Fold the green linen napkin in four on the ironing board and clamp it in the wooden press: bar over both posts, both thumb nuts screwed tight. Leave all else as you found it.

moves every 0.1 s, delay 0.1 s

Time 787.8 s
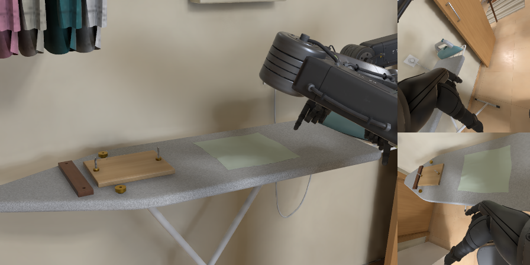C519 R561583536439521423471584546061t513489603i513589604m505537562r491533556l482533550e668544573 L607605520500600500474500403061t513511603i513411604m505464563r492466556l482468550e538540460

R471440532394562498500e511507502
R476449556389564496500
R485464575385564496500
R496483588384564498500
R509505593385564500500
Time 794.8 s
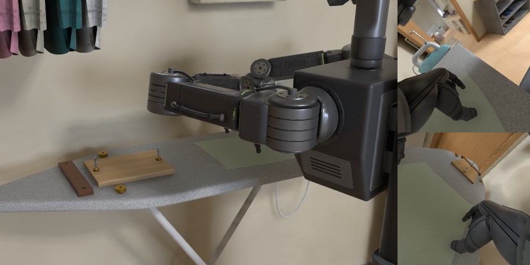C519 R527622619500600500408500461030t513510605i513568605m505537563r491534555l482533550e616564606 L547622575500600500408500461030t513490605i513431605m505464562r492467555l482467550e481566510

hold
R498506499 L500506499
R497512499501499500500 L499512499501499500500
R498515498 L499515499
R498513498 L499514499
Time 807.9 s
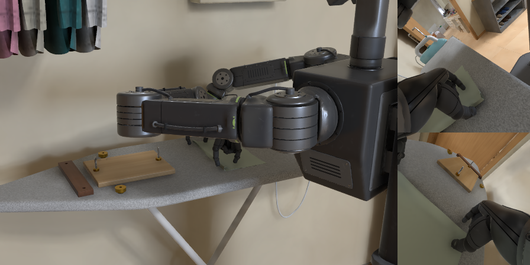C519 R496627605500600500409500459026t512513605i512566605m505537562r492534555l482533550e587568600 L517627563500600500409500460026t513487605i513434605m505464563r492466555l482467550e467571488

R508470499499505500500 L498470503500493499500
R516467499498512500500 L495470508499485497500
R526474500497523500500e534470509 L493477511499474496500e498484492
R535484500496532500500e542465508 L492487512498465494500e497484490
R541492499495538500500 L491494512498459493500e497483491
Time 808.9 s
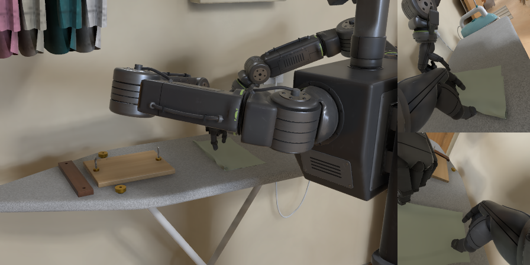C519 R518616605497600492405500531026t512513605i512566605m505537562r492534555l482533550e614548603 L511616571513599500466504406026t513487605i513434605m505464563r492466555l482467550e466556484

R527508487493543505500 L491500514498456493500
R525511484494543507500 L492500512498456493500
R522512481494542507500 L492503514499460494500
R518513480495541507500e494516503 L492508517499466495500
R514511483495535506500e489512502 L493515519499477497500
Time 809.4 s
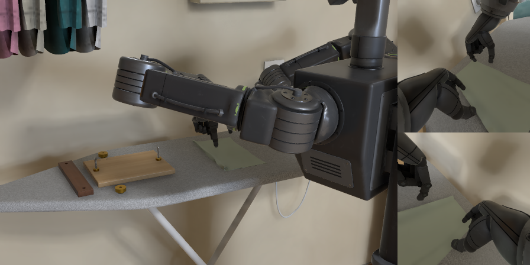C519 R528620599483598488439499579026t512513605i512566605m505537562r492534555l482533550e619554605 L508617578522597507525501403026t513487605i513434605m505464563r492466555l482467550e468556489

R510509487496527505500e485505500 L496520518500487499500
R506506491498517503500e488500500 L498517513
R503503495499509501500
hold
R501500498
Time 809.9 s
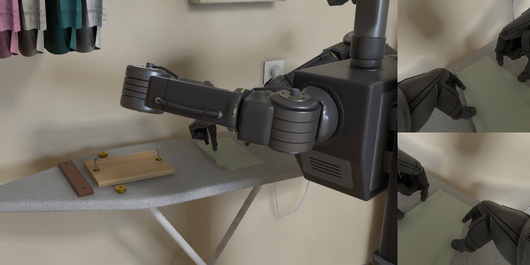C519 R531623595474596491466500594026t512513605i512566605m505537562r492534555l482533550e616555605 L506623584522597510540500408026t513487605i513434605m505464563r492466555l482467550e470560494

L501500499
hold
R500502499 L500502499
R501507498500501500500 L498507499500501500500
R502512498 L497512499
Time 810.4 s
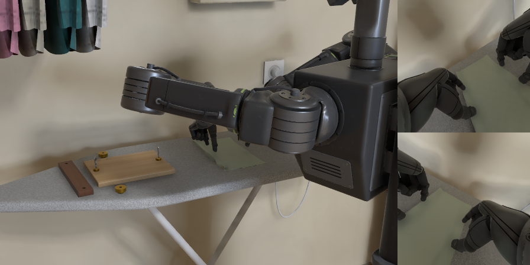C519 R531623595475596491466500594026t512513605i512566605m505537562r492534555l482533550e616555605 L506623584522597510540500408026t513487605i513434605m505464563r492466555l482467550e470560494

R502514498500502500500 L498514499499502500500
R501512499 L499513499
R501510499 L500510499
R501506499 L500507499
hold
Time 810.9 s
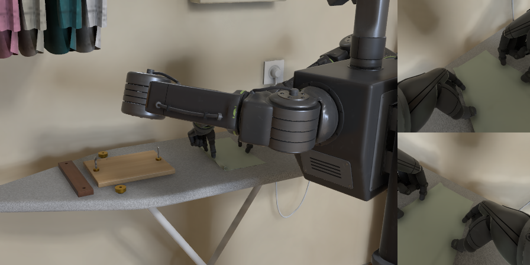C519 R532628595475596491468500595026t512513605i512566605m505537562r492534555l482533550e615558605 L505628584522597509538499408026t513487605i513434605m505464563r492466555l482467550e470563494

R500502499
hold
hold
Rt500502500i500498500 Lt499498499i499502500
R500502499t500505500i500495500 Lt500494500i500505500
R500503499 L500503499
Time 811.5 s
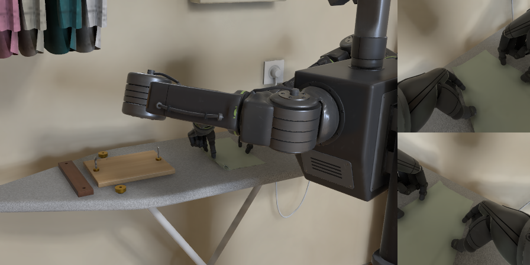C519 R532629595474596491468500595026t513513605i512566605m505537562r492534555l482533550e614558605 L505629584522597509538500408025t513486604i513434605m505464563r492466555l482467550e470564494

Ri500495500
Rt500505500i500495500 L500503499500500500500t499495500i500505500
R500502500t500505500i500495500 Lt499495500i500505500
Ri500494500 L500502500
Rt500506500i500494500 Lt499499500i500505500
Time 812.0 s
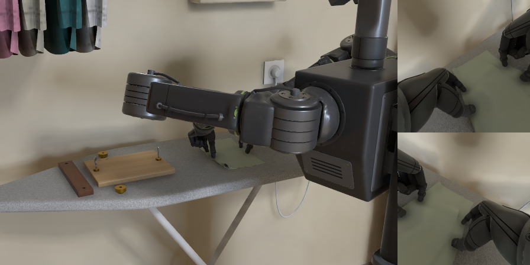C519 R532629594474596491468500595021t513514605i512560606m505537562r492534555l482533550e614558605 L505628584522597509538500407019t513483605i513440605m505464563r492466555l482467550e470564494

R499503500i500494500 Li500505500
Rt500506500i501493500 Li500505500
R499502499t500507499i501492499 Li500506500
Rt499507499i501492499 Li500506500
R500502498500500499500t500507499i501492499 Li501507499
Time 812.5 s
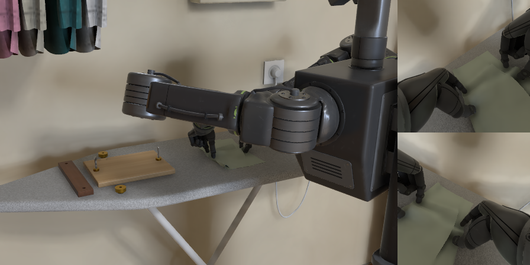C519 R532629595474596491468500595012t513520605i513552606m505537562r492534555l482533550e614558605 L505628584522597509538500407018t513484605i513444606m505464563r492466555l482467550e470564494

R500502499i500495500 Li501508499
Ri500496500 Li501508499
R499502500t499505500i500495500 L500501499
Rt499505500i501495500 Li500505500
Rt499505500i501494499 L501502499i500504500
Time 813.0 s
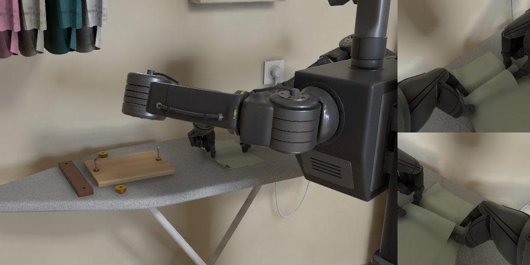C519 R531629595475596492468500595005t513524605i513547606m505537562r492534555l482533550e614558605 L505628584522597509538500408013t513483605i514453605m505464563r492466555l482467550e470564494

Rt499506500i501494499 Li500505500
Rt500507499i501494498 Li501505499
Rt500507500 Li501505499
Rt500508499 L500502500i501504499
Rt500509498i501495498 Lt500495499i500501500
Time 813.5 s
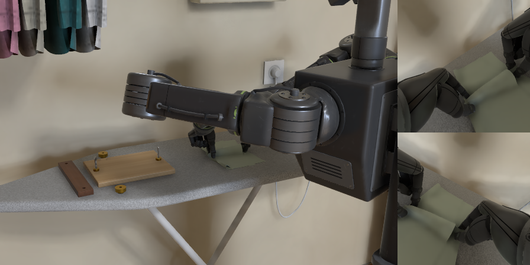C519 R531628594475596491468500595000t513526606i515538604m505537562r492534555l482533550e614558605 L505629584522597509538500408008t513483605i515460605m505464563r492466555l482467550e470564494

Rt501517495i502489495m500500498r500500498l500500498 Lt500486498i501508497m500500498r500500499l500500499
Rt502523491i503483491m500500497 Lt501479495i502514493m500500497r500500497l500500498
Ri503483491r500500498 Lt501477494i503517492l501500498
Rm500500497r500500498l501500498 Lm500500497l501499498
Rr500500498 Lt501481494i503515492m500500497r500500498l501499498
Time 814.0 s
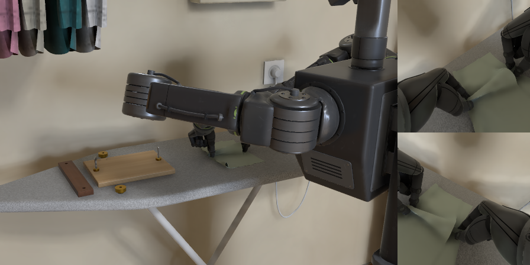C519 R531628594475596491468500595000t513527605i515538604m505537559r492534552l482533548e614558605 L506629584522597509538500407000t513476604i515464603m505464560r492466553l483467548e470564494

Rm500500497r500500498l501501498 Lt501480494r500500498
Rr499500498l500500498 Lm500500497r500500498l500500498
R500502500m500500497r499500498 L500501500r500500498l500500498
R499494500r500500498l500500498 L500493500t501479493m500500497r500500498
R498484500m500500498r500501498 L500483501r500500498l500500498
R498471500t502520493i503485493m500501498 L500470500m500500498r500499498
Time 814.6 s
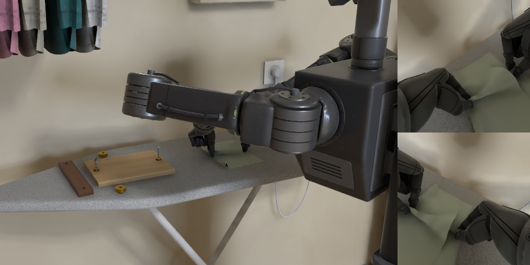C519 R531628594475596491468500595000t513527605i515538604m505537555r492534549l482533545e614558605 L505628584522597508538499408000t513475604i515463603m505464555r492466550l482466545e470564494

R500461499501500501500t502514496i502491496r500501498l500501499 L501461499501500500500m500499498l500499499
R501456498t502512497i502492497e509477496 L501455498l500499499e500474496
R501454498r500501499e508474495 L501454498r499499499
R500454499500500500500l500501500e506468493 L501454499l500499499
R500455499e505467491 L501455499
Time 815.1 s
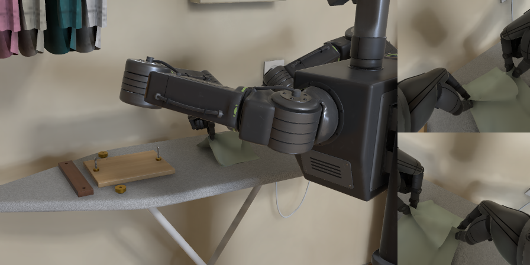C519 R531614595474596492468499595000t512529605i518538604m505538553r492535547l482534543e617551604 L505614584522597509538500408000t513475604i515463603m505463553r492465548l482466543e470555492

R500460498e505472492 L501460499r500499499
R500468498i497494497 L501468498
R500479498 L500479498
R500489499t503509497 L500489499
Ri498492496
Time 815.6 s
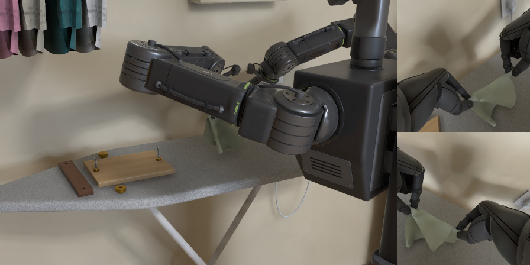C519 R531599594474596492468500595000t510531605i517538604m505538553r492536547l482535543e619540601 L506598584522597509538500408000t513475604i515463604m505463553r491464547l482465542e471547490

hold
hold
hold
hold
hold
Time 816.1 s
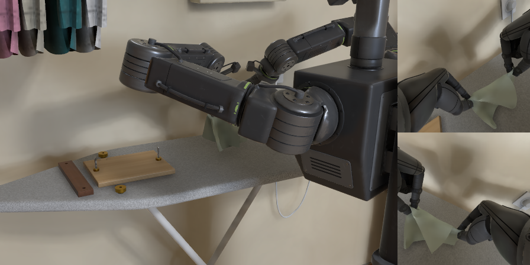C519 R531598594475596492468500595000t508531604i515539604m505538553r492536547l482535543e619540601 L506598584522597509538500408000t513475604i515463604m505463553r491464547l482465542e471547490

hold
hold
hold
hold
hold
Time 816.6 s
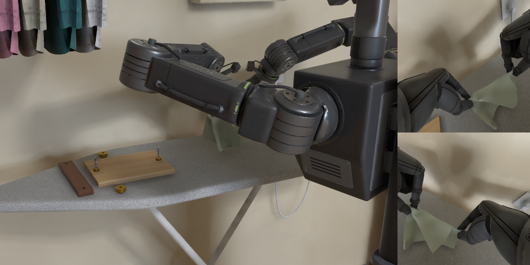C519 R531598594475596492468500595000t508531604i515539604m505538553r492536547l482535543e619540601 L506598584522597509538500408000t513475604i515463604m505463553r491464547l482465542e471547490

hold
hold
hold
hold
hold
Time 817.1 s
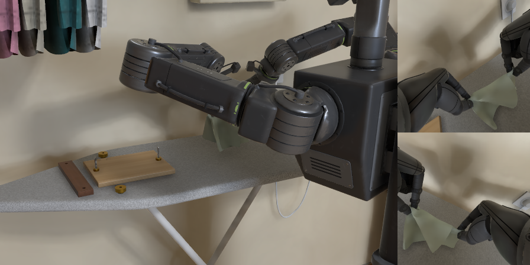C519 R531598594475596492468500595000t508531604i515539604m505538553r492536547l482535543e619540601 L506598584522597509538500408000t513475604i515463604m505463553r491464547l482465542e471547490

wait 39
R498507505 L498507505
R496516512 L495516511
R493524519 L492524518
R491528524499500500500 L490528523
R489529526497500499500t505511497i502490496 L489530526498500499500
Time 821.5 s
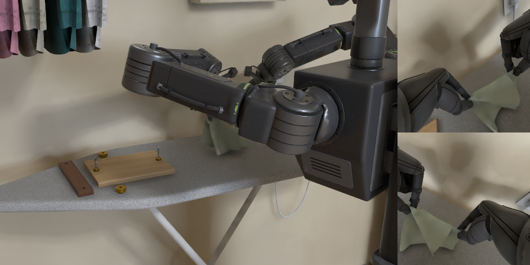C519 R529603599475596491468500595000t508531604i515539604m505538553r492536547l482535543e619543602 L504603588522597509538500408000t513474604i515463604m505463553r491464547l482465542e471550493

R489529528495500498500t505512496i502488494e490514504 L489530528495500499500
R489528529494500497500t506514495i503486493l500500499e487512503 L488529529493500498500
R488528530493500497500t506516494i503485492e487513503 L488528529493500498500
R488528530493500497500t506518493i503483491e485515503 L488527529493499497500
R488527529493500498500e483514502 L488527529493499497500
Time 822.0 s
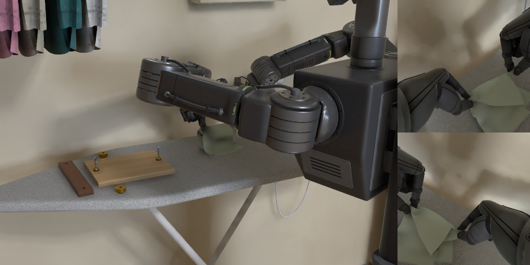C519 R524616610479596484468509594000t508531604i515538604m505538553r492536547l482535543e614549604 L499616600525597501538491408000t513474604i515463604m505463553r491464547l482465542e477558504

R489524526494500498500 L489524526495499497500
R491521523 L490521522496500498500
R492517520497501499500 L492517519
R493513516 L493514516498500500500
R496508510 L496510510
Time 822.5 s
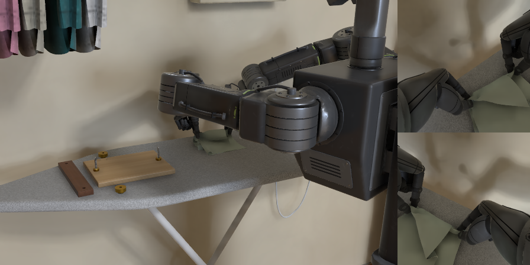C519 R520625620481595476469517593000t508532604i515537604m505538553r492536547l482535543e609554604 L495625610529596494537483409000t513475604i515463604m505463553r491464547l482465542e487567515

R498504505 L498505504
R500501501500500500500t506515495i502487493
Rt506510497i501492496
Rt506508498i501493497
hold
Rl500500501
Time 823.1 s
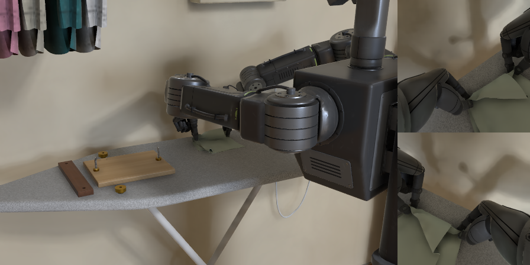C519 R519627623481595476469518593000t508532604i517537604m505538553r492536547l482535543e607556604 L494627612528596493538482409000t513475604i515463604m505463553r491464547l482465542e491570519

hold
L500499497
hold
L499499497
hold
Rl501500500
L500499498
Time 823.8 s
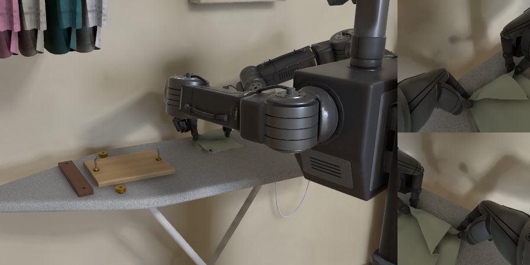C519 R519627623481595476469518593000t508531604i517536603m505538553r492536547l481535543e607556604 L494627612528596493538482409000t513475604i515463604m505463553r491464547l482465542e491570519

hold
R501494495501500501500 L502493494502500500500
R504484488504500501500 L505484487504500501500
R507473479506500502500e505494500 L508473479507500502500e472475476
R510464472509500503500e516481498 L511464472509500503500
R511460467510500504500e516478497 L513460467510500504500
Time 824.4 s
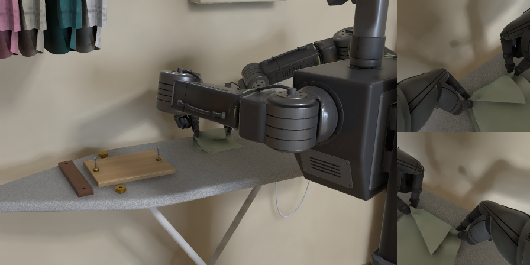C519 R521622619480596480469513594000t508531604i517536603m505538553r492536547l482535543e609554604 L495622609526596498538488408000t513474604i515463604m505463553r491464547l482465542e486566514

R511459464510500505500t505511497i500491496e514478496 L513459463510500503500
R508462459508500504500t506513496i501490495e507479495 L510462458508500502500
R503467453t506515495i501488494 L505467451505501501500
R498472447t506517494i502486492 L500472446
R494476443501499500500t507518493i503484491e479479492 L496477443
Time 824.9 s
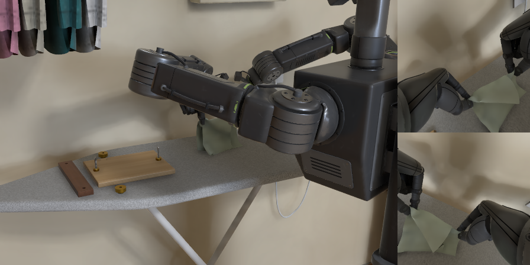C519 R523606602474596491469500595000t507531604i515536603m505538553r492536547l482535543e613544602 L498606591522597510538501408000t513474604i515463604m505463553r491464547l482465542e472551494

R493479441e471468486 L494479441
R493480441l500500499e467458479 L494480441
R490481442i503486492e463453472 L491481441
R486483443e459457468 L487483442499500500500
R477486448e455462464 L477486447
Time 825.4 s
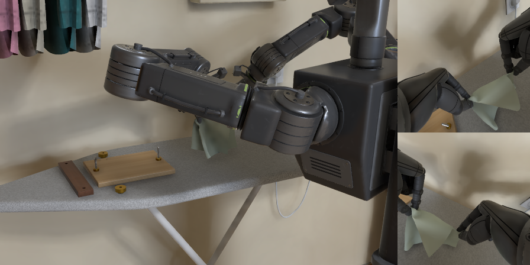C519 R519597578474596492468500595000t506532603i515535603m505538553r492536547l482535542e600528594 L495598568522597510538501408000t513474604i515463604m505463553r491464547l482465542e465547472

R467491455500499499500t507514495i502488494e451471462 L467490454499499500500
R457495462t508516494i503487492e450484466 L458495461
R451498468500498500500t508517494i503486492e450497470 L451498466499498500500
R448499471e452505474 L448499470
R447499473499498501500e454510475 L447500471500498500500
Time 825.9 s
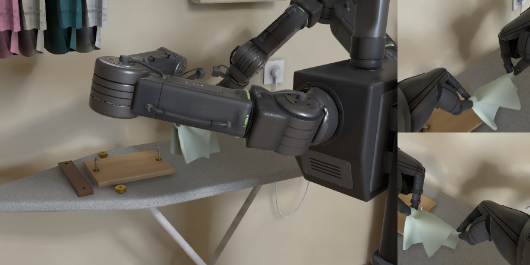C519 R504595564475597492467500594000t506533603i515535603m505538553r492536547l482535542e584521582 L480595553522597510540501408000t513474604i515463604m505463553r491464547l482465542e463549455

R447499474499498501500e455514474 L448500472500498500500
R446499474500497501500e457522477 L448500472
R446500474e457535483 L448500472499498500500
R446500474500497501500e457546486 L447500472
R451504480e461551488 L451503477499498500500
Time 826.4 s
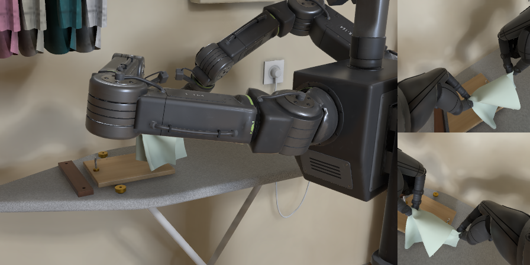C519 R482595553476597491464500593000t506533603i515535603m505538553r492536547l482535542e565528572 L458596542522597511542500409000t513474604i515463604m505463553r491464547l482465542e464554442

R458510489e468550489 L457509486
R468517501e477547494 L466517498500499501500
R478524513e486543501 L476523511
R485528523499500501500e493537506 L483527520499499500500
R488529529496500499500e497538509 L487528526496499499500
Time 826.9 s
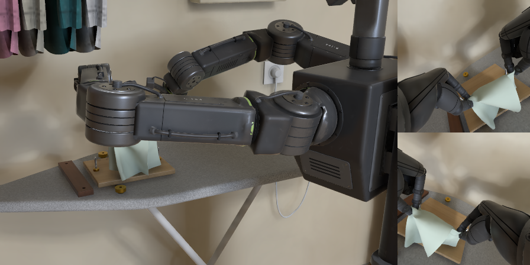C519 R466601550476597490463501593000t506533603i515535603m505538553r492536547l482535542e553546569 L442601539522597510543500410000t513474604i515463604m505463553r491464547l482465542e464557441

R488529532494500498500e498538508 L487528528494499498500
R488529532493500497500 L487527529493500498500
R488529533493500497500 L487526530492500497500
R488528532492500497500 L487526530492500497500
R489526531493500497500 L489524528493500497500
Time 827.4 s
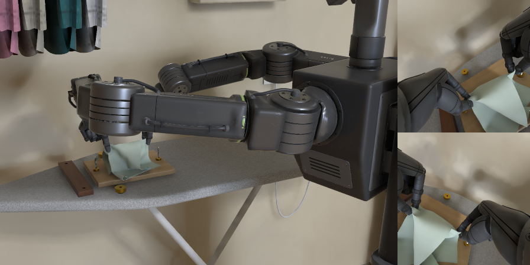C519 R460614563480596480463512592000t506533603i515535603m505538553r492536547l482535542e551562570 L435614552527596500543488410000t513474604i515463604m505463553r491464547l482465542e461560462

R491523528494500498500 L490522525494500498500
R493520525496500498500 L492519522496500499500
R494518522497500499500 L493517519496499499500
R496514517498500499500 L495513514
R499509511 L498507509
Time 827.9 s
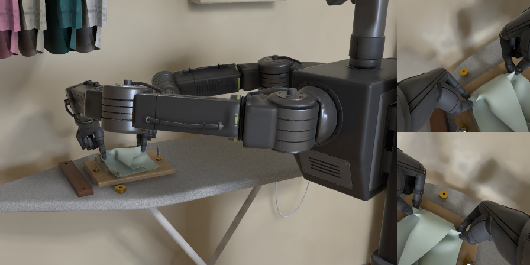C519 R456621571483595473463519591000t506533603i515535603m505538553r492536547l482535542e549568567 L432622560530595494543481412000t513474604i515463604m505463553r491464547l482465542e463564475

hold
Rt508511496i502491495
Rt507507499i501495498
hold
Rl500500501
